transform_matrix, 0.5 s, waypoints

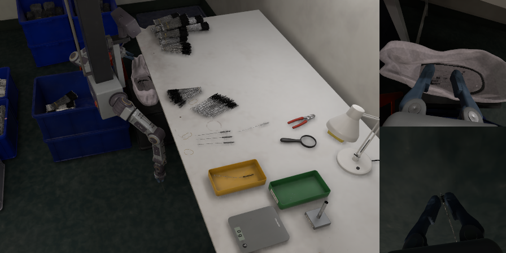R 179 -390 92, 0 3 -100, 99 -10 0, 7. L 294 368 604, 79 -22 -58, -26 -97 1, 28. Base. Camera -263 -1732 2058, 31 63 -72, 90 -44 1
right matrix: 0.102 0.995 0.004 0.179 0.994 -0.102 0.034 -0.390 0.034 0.001 -0.999 0.092; gripper: 0.007
left matrix: 0.558 -0.259 0.788 0.294 -0.144 -0.966 -0.216 0.368 0.817 0.007 -0.577 0.604; gripper: 0.028
base: 0.000 0.000 0.000

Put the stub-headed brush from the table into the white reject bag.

right matrix: 0.102 0.995 0.005 0.179 0.994 -0.102 0.034 -0.389 0.035 0.001 -0.999 0.092; gripper: 0.008
left matrix: 0.558 -0.260 0.788 0.294 -0.145 -0.966 -0.215 0.369 0.817 0.006 -0.577 0.604
base: -0.004 0.017 -0.010
